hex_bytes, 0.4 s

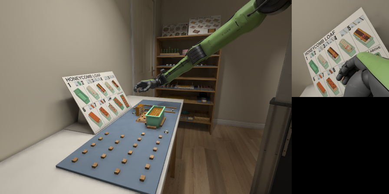R -34 167 837, -35 31 -88, -93 -1 37, 44, tips 15 17 124, 24 76 125, 6 76 125, -10 40 66. Base. Camera 330, 0 25 97, 100 1 0

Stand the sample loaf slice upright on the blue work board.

80280583D80B8138048B4800800800800800800800800800800800800800800800
